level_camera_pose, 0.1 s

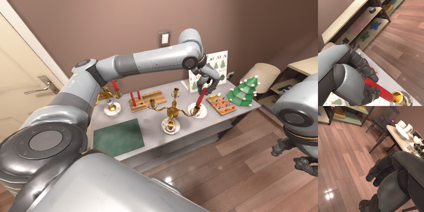R 389 344 85, 5 100 -2, 85 -5 -53, 37, tips 16 20 123, 26 73 124, 6 74 125, -13 41 66. L 205 327 359, 2 100 -2, -100 2 -8, 9, tips 17 -32 123, 24 -57 125, 6 -58 124, -14 -43 57. Base. Head 24 50. Camera 684, 0 77 64, 100 0 0
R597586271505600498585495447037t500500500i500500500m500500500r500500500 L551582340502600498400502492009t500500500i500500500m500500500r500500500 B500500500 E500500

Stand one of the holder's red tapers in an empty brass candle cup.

Rt500499500r500500499 L551582339501600498400501492000t501486496i499507497m500508496 E499500
